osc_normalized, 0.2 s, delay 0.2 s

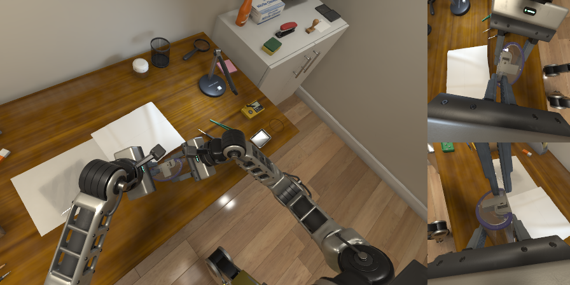R 504 -89 143, 34 60 -72, 94 -22 26, 49. L 524 -37 189, 10 -54 -83, -94 23 -27, 10. Camera 340 73 780, 22 -44 -87, -63 -75 22

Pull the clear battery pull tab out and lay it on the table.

[0.000, 0.000, 0.000, 0.000, 0.000, 0.000, 0.29, -0.018, 0.042, 0.103, 0.000, 0.000, 0.000, 0.92]
